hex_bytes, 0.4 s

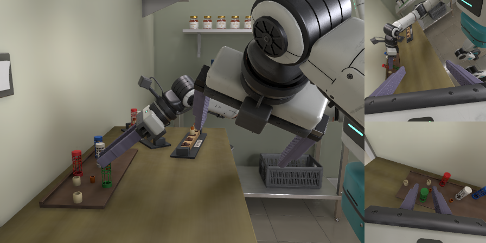R -189 263 754, -78 62 -11, -14 0 99, 42. L 92 137 481, -1 62 78, 90 35 -27, 128. Base. Camera 1196, 0 22 98, 100 0 0

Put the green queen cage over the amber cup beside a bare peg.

7CD804854800800800ACD800800800800800800000800800800
